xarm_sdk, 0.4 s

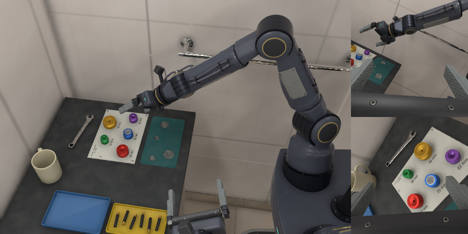R 638 -308 157, 74 -14 -66, -61 -57 -56, 110. L 439 90 303, 6 -100 -7, -95 -8 30, 110. Camera 468 543 1076, 2 -67 -75, -100 -3 -1
right.set_servo_cartesian([637.8, -308.4, 156.9, -139.9, -29.9, -69.8])
right.set_gripper_position(849)
left.set_servo_cartesian([438.9, 89.9, 302.8, 103.2, -72.1, -9.0])
left.set_gripper_position(850)

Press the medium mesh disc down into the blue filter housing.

right.set_servo_cartesian([634.8, -309.5, 162.9, -138.5, -30.8, -70.5])
left.set_servo_cartesian([438.4, 90.4, 302.9, 103.2, -72.1, -9.0])
